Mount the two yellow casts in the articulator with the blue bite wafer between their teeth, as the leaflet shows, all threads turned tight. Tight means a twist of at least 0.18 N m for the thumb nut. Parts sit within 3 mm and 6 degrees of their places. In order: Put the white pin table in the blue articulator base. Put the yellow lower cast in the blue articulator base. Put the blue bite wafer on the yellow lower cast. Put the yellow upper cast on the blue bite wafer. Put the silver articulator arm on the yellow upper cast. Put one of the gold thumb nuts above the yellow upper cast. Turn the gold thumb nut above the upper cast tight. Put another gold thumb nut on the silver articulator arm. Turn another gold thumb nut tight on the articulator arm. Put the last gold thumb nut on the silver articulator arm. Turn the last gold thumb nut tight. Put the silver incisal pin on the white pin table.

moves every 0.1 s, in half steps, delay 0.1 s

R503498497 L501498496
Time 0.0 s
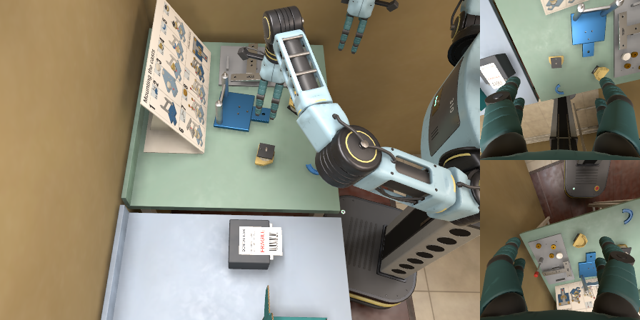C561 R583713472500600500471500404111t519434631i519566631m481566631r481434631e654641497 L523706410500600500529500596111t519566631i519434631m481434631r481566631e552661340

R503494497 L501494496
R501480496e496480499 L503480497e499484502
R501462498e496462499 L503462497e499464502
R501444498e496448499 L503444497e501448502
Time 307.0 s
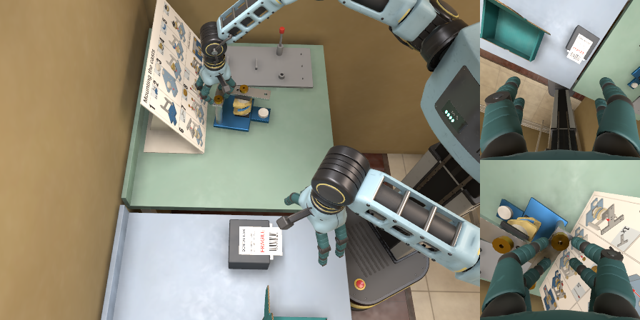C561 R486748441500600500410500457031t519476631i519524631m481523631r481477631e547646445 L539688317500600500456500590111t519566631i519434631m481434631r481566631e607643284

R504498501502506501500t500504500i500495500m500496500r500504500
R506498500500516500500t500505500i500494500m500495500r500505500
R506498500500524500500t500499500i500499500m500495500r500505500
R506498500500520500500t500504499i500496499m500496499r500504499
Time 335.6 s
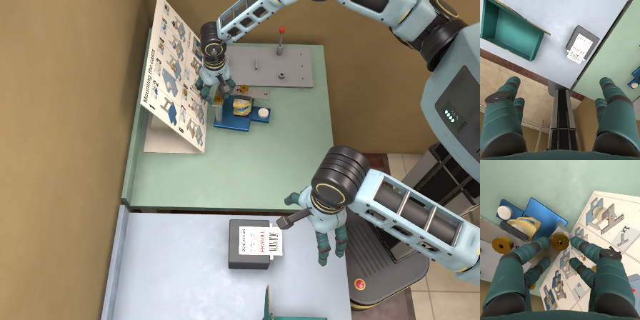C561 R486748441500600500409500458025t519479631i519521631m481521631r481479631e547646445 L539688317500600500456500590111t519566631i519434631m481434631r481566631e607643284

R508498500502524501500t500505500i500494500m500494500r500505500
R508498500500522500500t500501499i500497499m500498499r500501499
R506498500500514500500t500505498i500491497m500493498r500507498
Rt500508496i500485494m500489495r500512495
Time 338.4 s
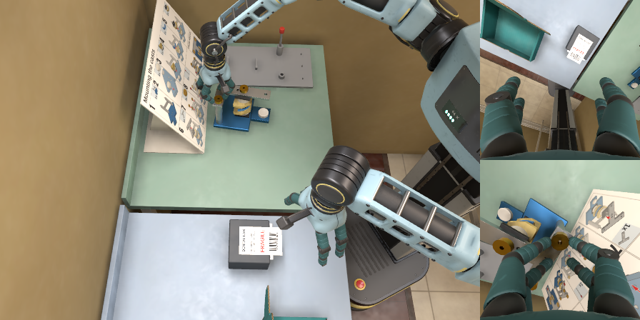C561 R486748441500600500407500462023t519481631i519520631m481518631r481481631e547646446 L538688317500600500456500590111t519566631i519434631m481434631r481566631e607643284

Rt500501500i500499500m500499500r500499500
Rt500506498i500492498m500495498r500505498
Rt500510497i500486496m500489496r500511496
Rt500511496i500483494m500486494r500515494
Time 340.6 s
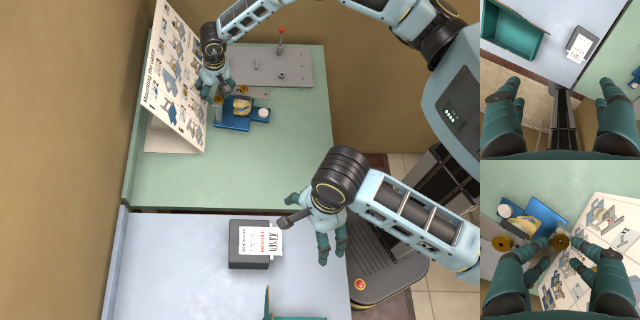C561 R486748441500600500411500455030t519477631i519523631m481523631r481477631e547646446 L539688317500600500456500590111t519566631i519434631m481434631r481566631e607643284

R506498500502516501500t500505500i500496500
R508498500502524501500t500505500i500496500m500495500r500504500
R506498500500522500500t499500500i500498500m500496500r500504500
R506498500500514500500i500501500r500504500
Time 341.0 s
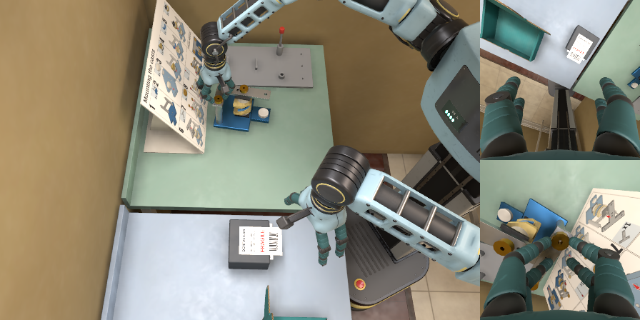C561 R486748441500600500406500465022t519481631i519520631m481517631r481482631e547645445 L539688317500600500456500590111t519566631i519434631m481434631r481566631e607643284

Rt500503499i500497499m500498499r500502499
Rt500508498i500490497m500493497r500507498
Rt500512496i500484494m500487494r500512495
Rt500512496i500483494m500487495r500513495
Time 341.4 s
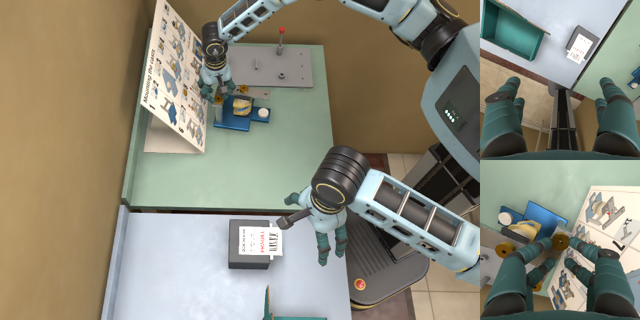C561 R486748442500600500405500468020t518483631i519519631m481511629r481488629e547645445 L538688317500600500456500590111t519566631i519434631m481434631r481566631e607643284

R502496499i500482494m500490496
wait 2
Rt500506498i500491497m500498499r500502499
R502496499500496500500t500501500i500501500m500501500r500501500
R501496498500490500500t500498500i500503500m500502500r500498500
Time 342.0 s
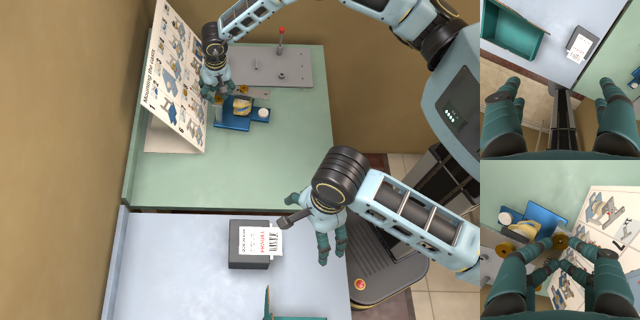C561 R486748441500600500406500467021t518482631i519519631m481506627r481493627e547645445 L539688317500600500456500590111t519566631i519434631m481434631r481566631e607643284

R501498498500482500500t500496500i500504500m500504500r500496500
R501498498500480500500t500494500i500506500m500510502r500490502
R501498498500480500500t500494500i500503500m500513503r500488503
Rt500497500i500501500m500512503r500489503
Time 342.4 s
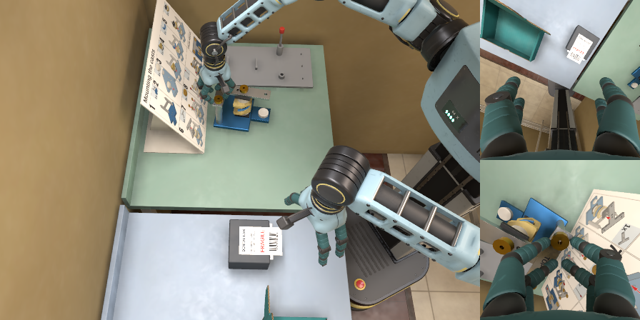C561 R486748441500600500409500458030t518477631i519524631m481512628r481487628e547646445 L539688317500600500456500590111t519566631i519434631m481434631r481566631e607643284

Rm500509502r500492502
Rt500501500r500495501
Rm500504501
hold
hold
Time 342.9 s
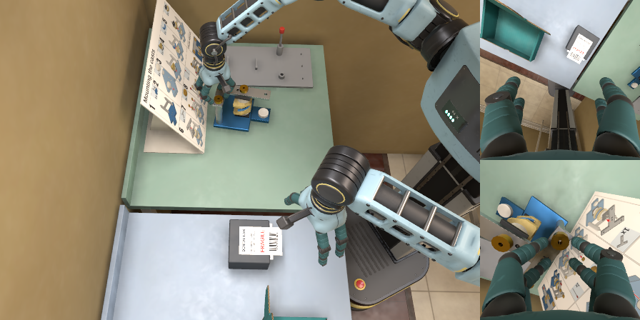C561 R486748441500600500411500455031t518476631i519524631m481523631r481477631e547646445 L539688317500600500456500590111t519566631i519434631m481434631r481566631e607643284

R504498499499502502500t500505500i500495500m500496501r500504501
R504498499499506502500m500496500r500504500
R506498500500516500500t500506500i500495500m500495500r500504500
R508498500500524500500t500506500i500495500m500495500r500505500
R508498500500522500500t500500499i500499500m500495500r500505500
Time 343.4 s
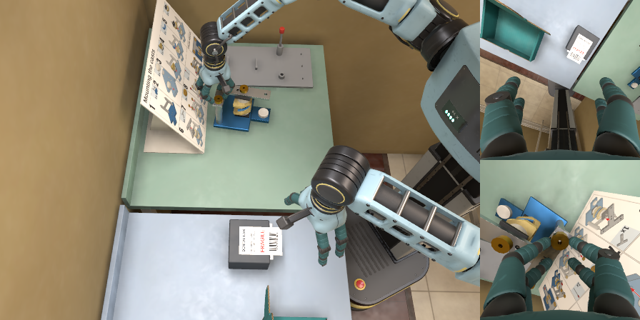C561 R486748441500600500409500458023t518480631i519520631m481520631r481480631e547646445 L539688317500600500456500590111t519566631i519434631m481434631r481566631e607643284

R506498500500516500500t500503499i500496499m500498499r500502499
Rt500506497i500489496m500493497r500507497
Rt500511497i500483494m500488495r500512495
Rt500511496i500483493m500487495r500513495
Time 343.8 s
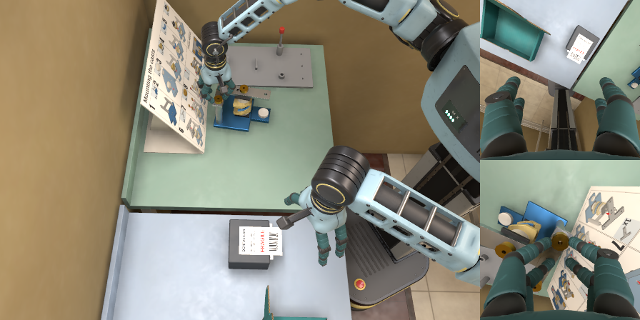C561 R486748441500600500405500468020t518482631i519519631m481514630r481486630e547645445 L538688317500600500456500590111t519566631i519434631m481434631r481566631e607643284

Rt500512496i500483493m500490496
hold
hold
R502498499500498500500t500506498i500491497m500498499r500502499
R502498499500494500500t500499500i500500501m500501500r500499500
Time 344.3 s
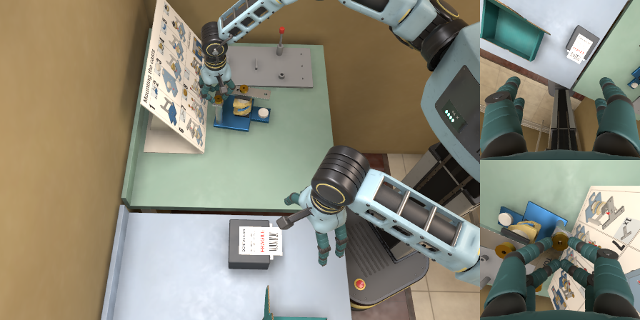C561 R486748441500600500405500468019t518482631i519518631m481507627r481494627e547645445 L539688317500600500456500590111t519566631i519434631m481434631r481566631e607643284

R502496499500488500500t500498500i500502500m500502500r500498500
R501498498500484500500t500496500i500504500m500504500r500496500
R501498498500482500500t500494500i500506500m500510502r500490502
R501498498500482500500i500505500m500512503r500488503
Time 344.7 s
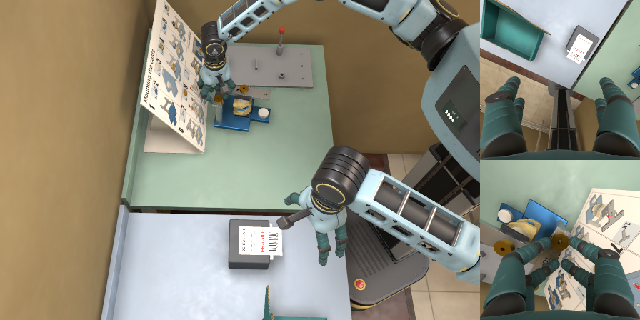C561 R486748441500600500408500462025t518479631i519521631m481509627r481491627e547645445 L539688317500600500456500590111t519566631i519434631m481434631r481566631e607643284

Rt500498500i500502500m500511503r500488503
Rm500508502
Rm500505501r500495501
Rr500497501
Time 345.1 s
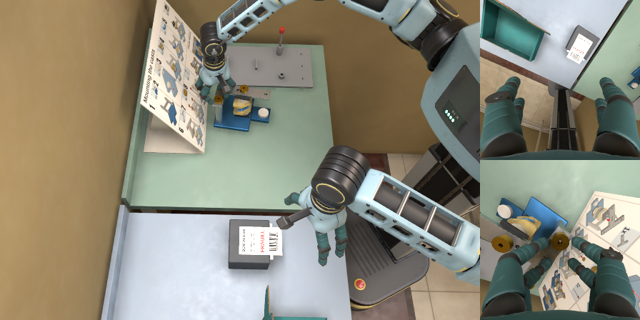C561 R486748441500600500410500456032t518476631i519525631m481522630r481478630e547646445 L539688317500600500456500590111t519566631i519434631m481434631r481566631e607643284

Rm500502501
hold
Rr500499500
Rt500505500i500494500m500495500r500505500
R504498499499502502500
R504498499500506500500i500494500m500495500
R506498500500516500500t500505500i500494500m500495500r500505500
